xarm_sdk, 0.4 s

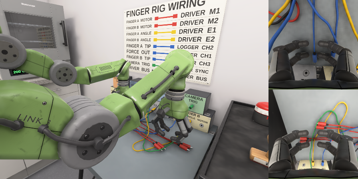R 477 -242 59, 0 0 -100, 1 100 0, 21, tips 19 -18 131, 18 18 131, -18 18 131, -18 -18 131. L 609 119 -2, 0 0 -100, -6 100 0, 21, tips 19 18 131, 18 -19 130, -18 -18 131, -18 19 130. Base. Camera 86 -402 370, 73 61 -32, 65 -76 1
right.set_servo_cartesian([477.4, -242.3, 59.1, 179.8, 0.1, 179.6])
right.set_gripper_position(139)
right.move_thumb(18.7, -18.5, 130.8)
right.move_index(18.4, 18.2, 130.8)
right.move_middle(-18.4, 18.2, 130.7)
right.move_ring(-18.4, -18.3, 130.6)
left.set_servo_cartesian([608.5, 118.8, -1.8, 179.9, 0.1, -176.4])
left.set_gripper_position(141)
left.move_thumb(18.8, 18.5, 130.5)
left.move_index(18.4, -18.5, 130.2)
left.move_middle(-18.4, -18.3, 130.5)
left.move_ring(-18.4, 18.6, 130.5)
base.move(0.0, 0.0, 0.0)

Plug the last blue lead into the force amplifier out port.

right.set_servo_cartesian([477.7, -242.4, 59.0, 179.8, 0.1, 179.6])
right.move_thumb(18.7, -18.7, 131.0)
right.move_index(18.4, 18.7, 130.8)
right.move_middle(-18.4, 18.0, 130.6)
right.move_ring(-18.4, -18.3, 130.8)
left.set_servo_cartesian([610.8, 118.9, -3.5, 180.4, 0.0, -175.4])
left.set_gripper_position(125)
left.move_thumb(18.8, 16.5, 130.5)
left.move_index(18.4, -16.5, 130.2)
left.move_middle(-18.4, -15.3, 130.5)
left.move_ring(-18.4, 15.6, 130.5)
base.move(0.2, 0.0, 0.0)
